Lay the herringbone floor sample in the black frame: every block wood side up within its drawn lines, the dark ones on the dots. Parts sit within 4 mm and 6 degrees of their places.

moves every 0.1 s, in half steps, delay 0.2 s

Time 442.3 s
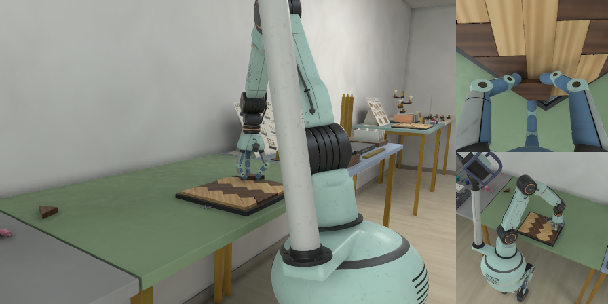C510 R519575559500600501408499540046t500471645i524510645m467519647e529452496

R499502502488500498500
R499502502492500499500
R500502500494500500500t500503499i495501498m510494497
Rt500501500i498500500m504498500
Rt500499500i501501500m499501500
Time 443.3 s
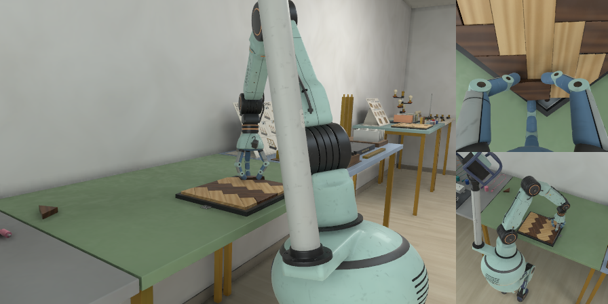C510 R519575560502599488408506539052t500468645i526512645m464520647e528456503

Ri503503501m503499500
hold
R501500498i501502501m502499500
R501500496
R501500496
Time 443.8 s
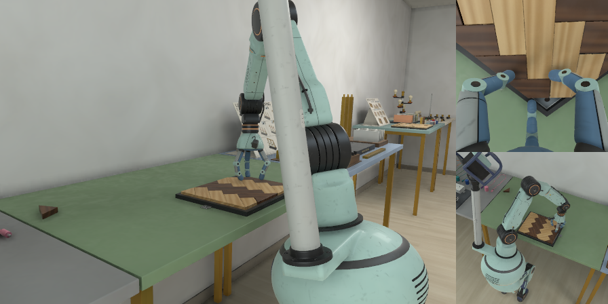C510 R519575560501599488408506539067t500459646i535519646m463521647e528456503

Rt500499500
hold
Ri502501500
hold
R500498500
R499492502
R497484503
R490480499503504499500i499499500
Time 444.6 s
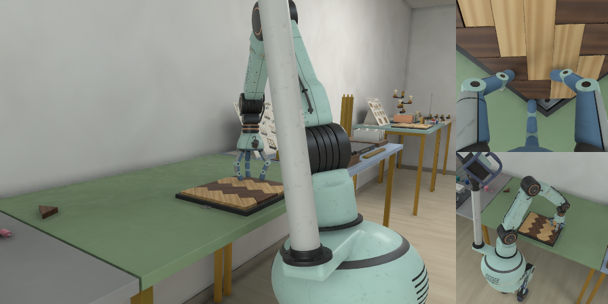C510 R520575559501599488408506539068t500459646i537522647m464521647e528455502

R477482488503510499500t500505500i495497500m505497500
R447488468504524499500t500501500i498499500m502499500
R419496451507536498500t500505500i494496499m507496499
R400500438509544499500t500504500i496497500m505497500
R389500433511550499500
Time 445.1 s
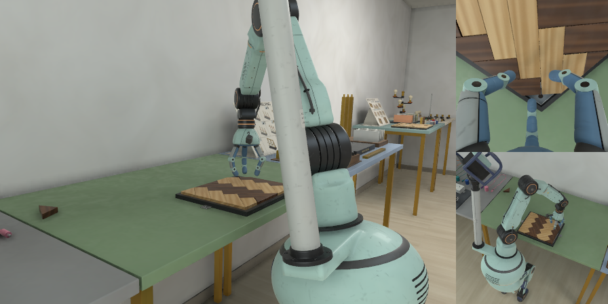C510 R513571556501600491412506548062t500461646i534520647m466519647e527453497

R386500429508552501500t500504500i496498500m504498500
R384502429508552502500t500504500i496498500
R382500430506552502500t500501500i498499499m503499499
R384500429501552503500t500505499i493496498m507496498
R384502429501554503500t500501500i498499500m502499500
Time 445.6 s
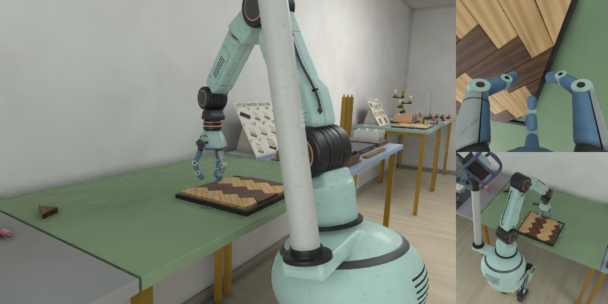C510 R484571539501600499443501582050t500467646i529517646m472516646e521451487

R382502430499554502500t500504499i495497499m504497499
R384502431499552504500t500500501i500500501m499500501
R382502430499552504500i502501501m497502501
R386500431499552502500t500499501
R386502431499552502500
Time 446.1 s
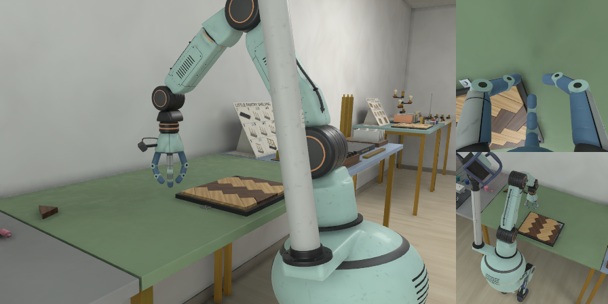C510 R453571520501600501489499599040t500470646i524514645m477513645e510454484

R384502431499552502500
R386502431499552502500
R384502429499552504500
R384502429499552504500
R384502431499554502500
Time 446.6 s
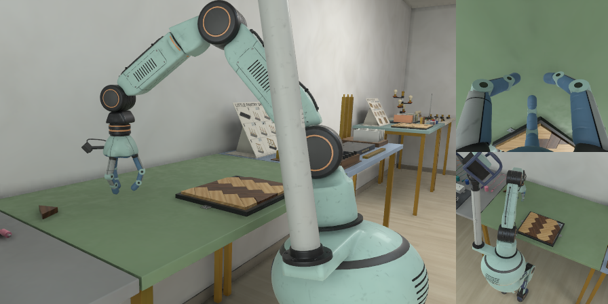C510 R421571501501600501537498593046t500469647i526515646m473516647e492465481

R389506435499552502500
R400512440499546502500
R415516449499538502500
R445516468499526502500
R474514483499512502500
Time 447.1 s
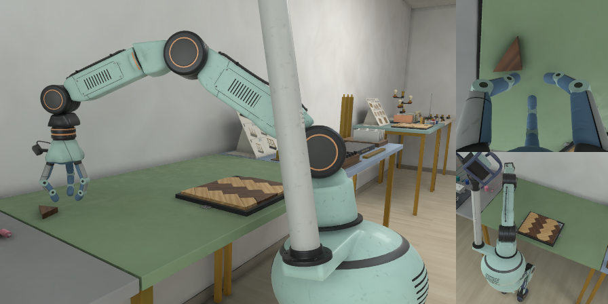C510 R391572483501600501576499565046t500469647i527515646m473516647e473485473

R489506494499504502500
hold
hold
hold
hold
R500504500500502500500t500503499i497498499m503498499
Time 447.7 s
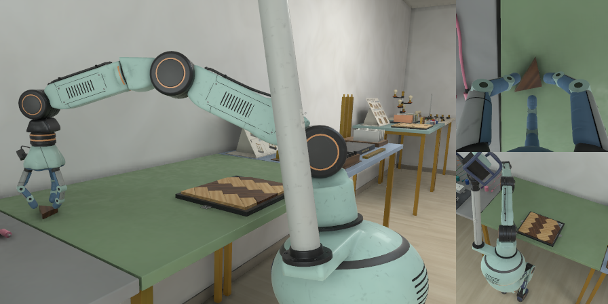C510 R383575478501600500583499555046t500469647i527515646m473516647e467494471

R500508500499504502500t500506498i493496498m507496498
R499512502499504502500t500502499i498499499m502498499
R497514501t500504499i495497498m505497498
R498514499t500497501i503502501m497501501
R500512500t500498501
Rt500501500i499499500m501499500
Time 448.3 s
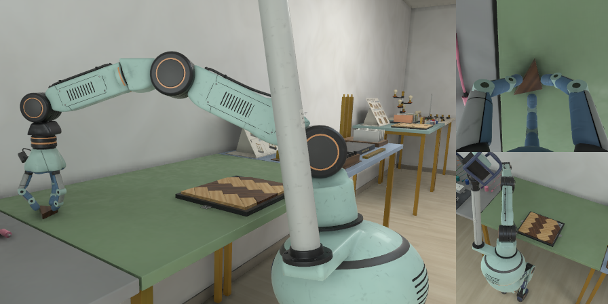C510 R382577478500600500585500553037t500473645i522513645m478513645e467494471

R500504500t500503501i498499501m502499501
hold
Rt500503501i498499501m502499501
Rt500505500i496498500m504498500
Rt500505500m504498500
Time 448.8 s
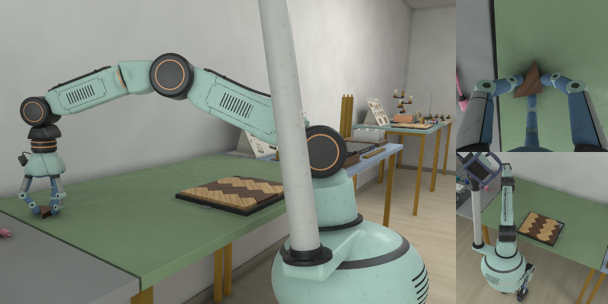C510 R382579478500600500585500553035t500475647i522513646m478513646e466495471

Rt500502499i498498499m503499499
Rt500505497i494496497m507496497
Rt500508496i489493495m511493495
R499498502t500509496m511493495
R500488500
R502476501m510494495
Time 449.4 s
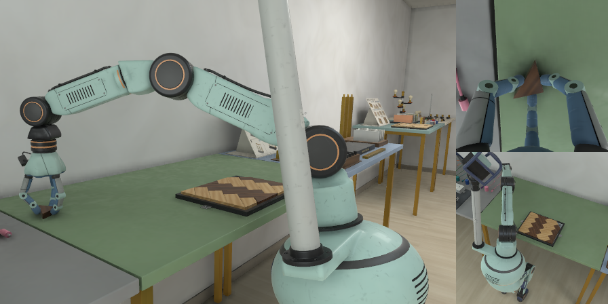C510 R382579478500600500585500553031t500477646i520512646m480512646e466495471

R507466504
R518464514500496500500
R544474533500488500500
R571486553500482500500
R592494568501476498500
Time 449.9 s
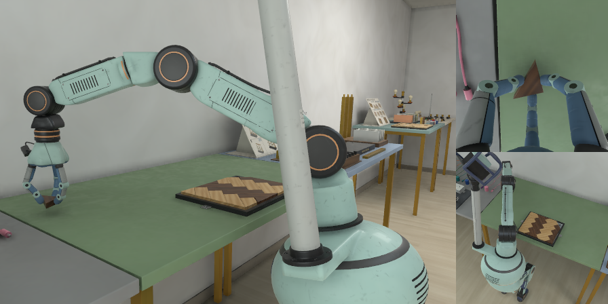C510 R384573479499600500584500554030t500477646i520512646m480512646e469490471

R602496575501474498500
R607498579501472498500
R610500582501472498500
R607500579501472498500
R607500579501472498500m509493496
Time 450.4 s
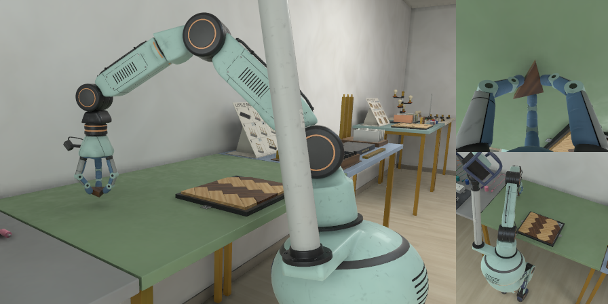C510 R412571499499600500568500573030t500477646i520512646m480512646e485471480

R609500579501472498500
R607500579501472498500
R607500579501472498500
R608500581501472498500
R608500581501472498500
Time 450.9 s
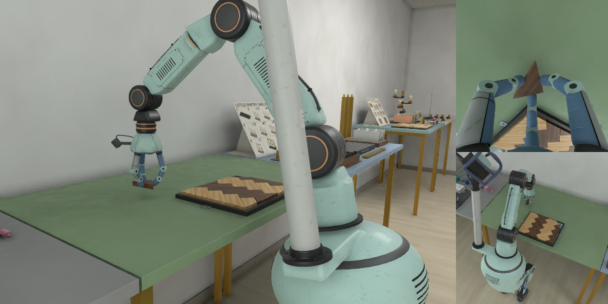C510 R441571521499600500547500589030t500477646i520512646m480512646e502459486

R607500579501472498500
R607500579501472498500
R607498579501472498500
R605500578501472498500
R607502579501472498500
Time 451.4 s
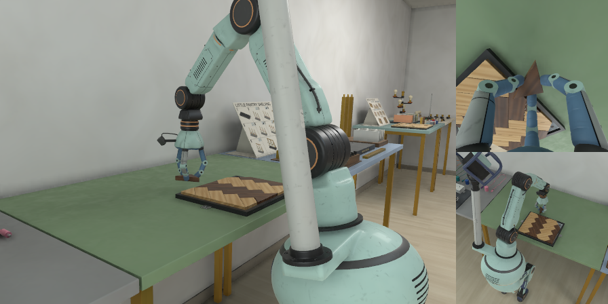C510 R471571542499600500522501598030t500477646i520512646m480511646e515455491

R607502579501472498500
R604500576503472499500
R595502571503474499500
R580506559501478496500
R550508539501486496500
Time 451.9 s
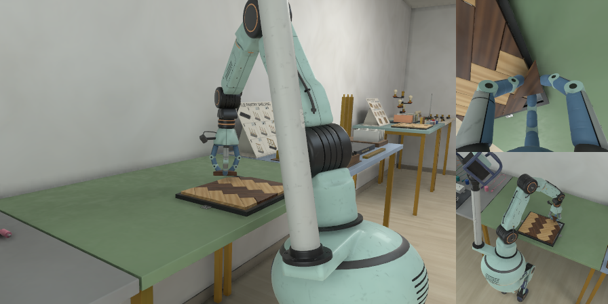C510 R500571563499600500496500600030t500477646i520512646m480511646e523455498

R527506521501492498500
R508502507
R501500503
hold
hold
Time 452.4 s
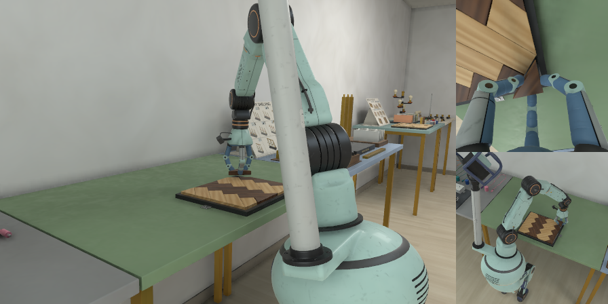C510 R510572571500600500486500599030t500477646i520512646m480511646e526457504

hold
R499502502
R497506503499500502500
R497508503
R497508501499500502500
R500506500
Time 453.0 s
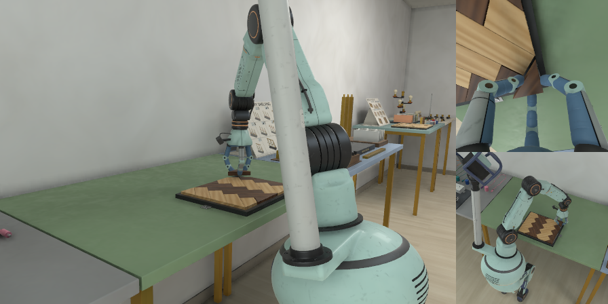C510 R510573571499600500486500599030t500477646i520512646m480511646e525457504

R500506500
hold
R500502500
hold
R501500498
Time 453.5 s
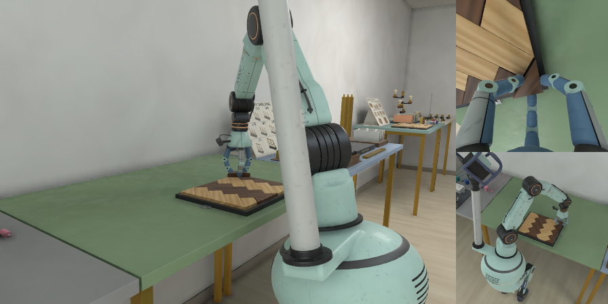C510 R509574571499600499486500599030t500477646i520512646m480511646e525458505

hold
R499500497
R501502498496500499500
R500502500490500499500
R499504502485500499500
R501504504482500498500
R501504504482500496500
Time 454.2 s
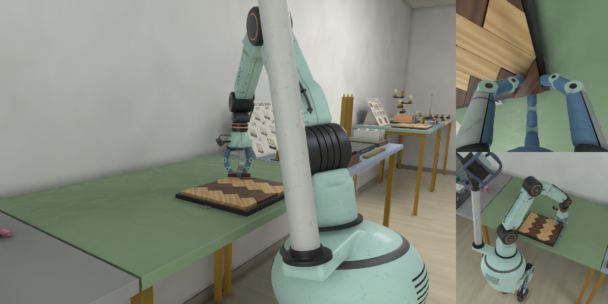C510 R510575571499600496486504599030t500477646i520512646m480511646e525459507

R499504504484500497500
R499502502490500499500
R499502502494500500500t500506498i493494497m507494497
Rt500502499i497498499m502498499
Rt500499500i501501500m499501500
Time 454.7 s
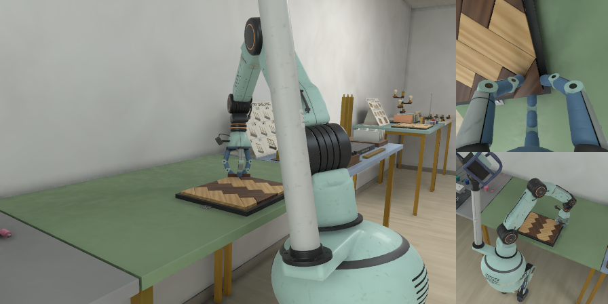C510 R509576571501598482486518597030t500477646i520512646m480511646e524464513

Rt500498500i502502500m498502500
Rt500498500
hold
Ri501500500m499500500
Rm499500500
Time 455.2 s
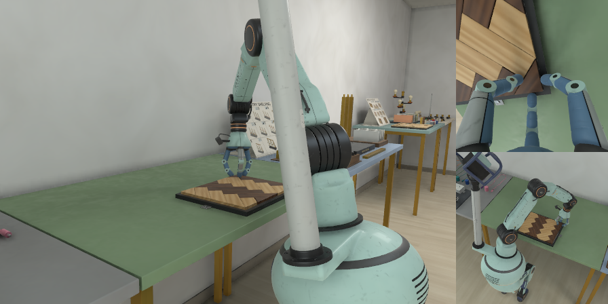C510 R509576571501598481486519597036t500474647i522513646m478513646e524465514

Ri501500500
hold
hold
Rt500499500
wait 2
R500488500
R500478500
R500474500
R500476500
R500486500
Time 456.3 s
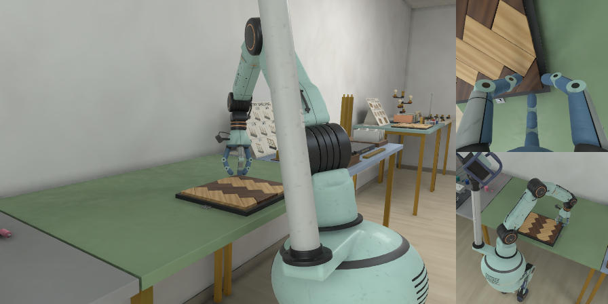C510 R509573571501598481486519597038t500473647i523513646m477513646e524464513

hold
hold
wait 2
R500486500t500488500i511506500m489506500
R500470500t500476500i521512500m479512500
R499452497503500499500t500471500i526515500m474515500
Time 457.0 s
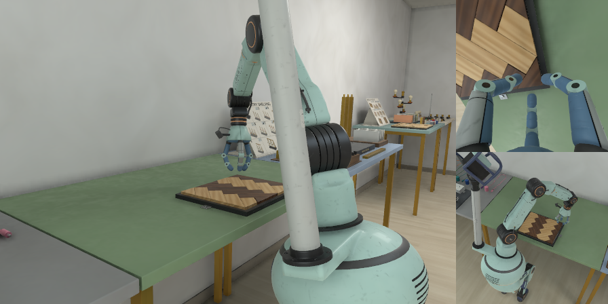C510 R509570571501598481486519597038t500473647i523513646m477513646e525463512

R497436491504500499500
R489428469510500501500
R478426445515500501500
R471438428516498501500
R470452425518498502500
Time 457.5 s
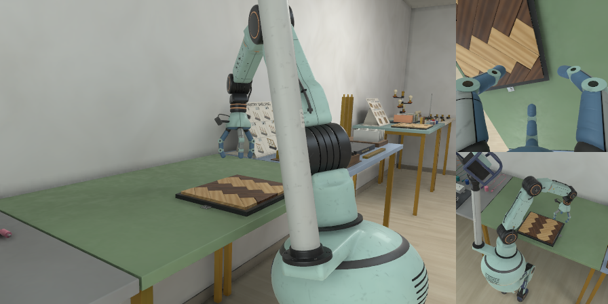C510 R508556568501599485486515598098t500443647i549528647m451528647e526456502

R478472445515500501500
R487488468508500501500
R495498488504500501500
hold
hold
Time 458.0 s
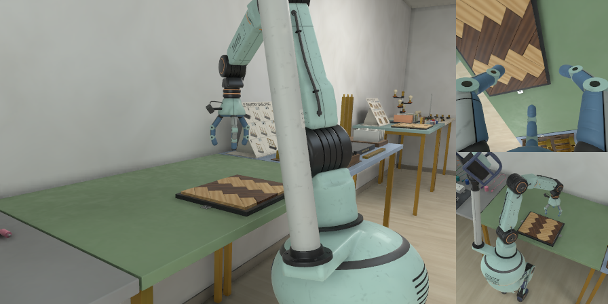C510 R502545553500600499486501599100t500442647i550529647m450529647e530446481

hold
hold
hold
hold
hold
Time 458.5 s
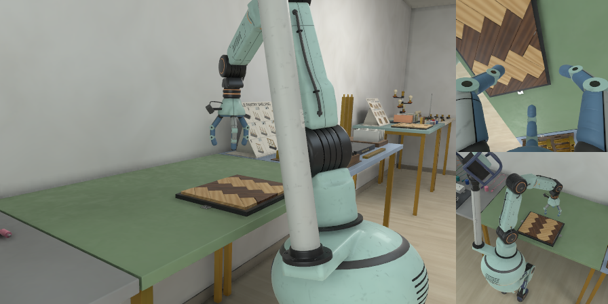C510 R502545553500600500486500599100t500442647i550529647m450529647e531446480

hold
hold
hold
hold
hold
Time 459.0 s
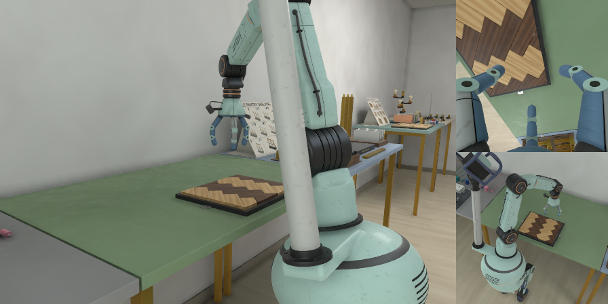C510 R502545553500600500486500599100t500442647i550529647m450529647e531446480

done
